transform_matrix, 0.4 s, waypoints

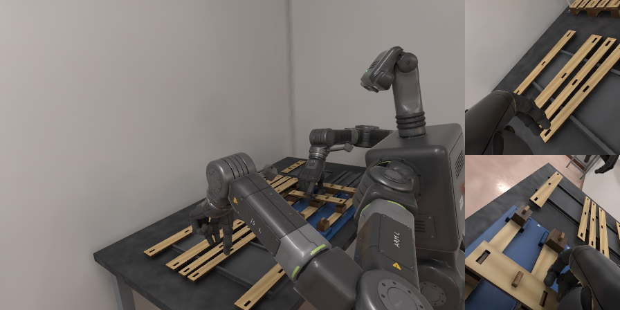R 345 -33 46, -4 1 -100, -2 100 1, 19, tips 17 23 107, 17 69 108, 6 45 62, -10 43 56, -22 41 51. L 336 453 128, 0 0 -100, -96 29 0, 41, tips 15 -19 125, 24 -75 126, 6 -75 126, -10 -40 66, -21 -39 60. Base. Camera -112 874 502, 65 -71 -27, -75 -66 -8
right matrix: -0.999 -0.020 -0.040 0.345 -0.021 1.000 0.010 -0.033 0.039 0.011 -0.999 0.046; gripper: 0.019; thumb: 0.017 0.023 0.107; index: 0.017 0.069 0.108; middle: 0.006 0.045 0.062; ring: -0.010 0.043 0.056; little: -0.022 0.041 0.051
left matrix: -0.289 -0.957 0.001 0.336 -0.957 0.289 -0.002 0.453 0.001 -0.001 -1.000 0.128; gripper: 0.041; thumb: 0.015 -0.019 0.125; index: 0.024 -0.075 0.126; middle: 0.006 -0.075 0.126; ring: -0.010 -0.040 0.066; little: -0.021 -0.039 0.060
base: 0.000 0.000 0.000

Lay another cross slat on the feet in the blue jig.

right matrix: -0.999 -0.020 -0.040 0.345 -0.020 1.000 0.010 -0.033 0.040 0.011 -0.999 0.038; gripper: 0.004; thumb: 0.017 0.028 0.105; index: 0.018 0.062 0.106; middle: 0.006 0.045 0.063; ring: -0.010 0.044 0.055
left matrix: -0.289 -0.957 0.000 0.336 -0.957 0.289 -0.001 0.452 0.001 0.000 -1.000 0.128
